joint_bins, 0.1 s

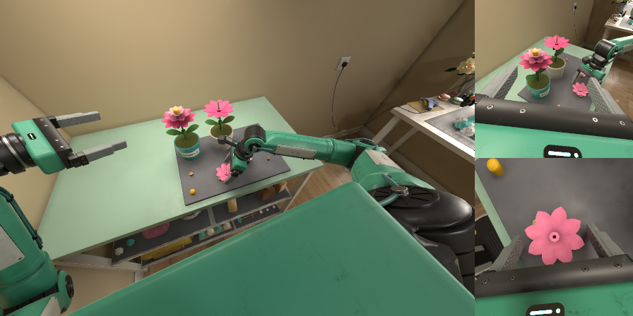R joints 41 51 -58 124 -115 69 -7, 476 -137 842, 16 45 -88, 93 -36 -1, 100. L joints 32 26 -1 134 -103 82 -14, 499 139 1149, 45 -84 -29, -89 -43 -14, 110. Torso joints 616. Camera 123 -30 1400, 56 -25 -79, -40 -92 0

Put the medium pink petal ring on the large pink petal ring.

128 128 128 128 128 128 128 232 128 128 128 128 128 128 128 255 128
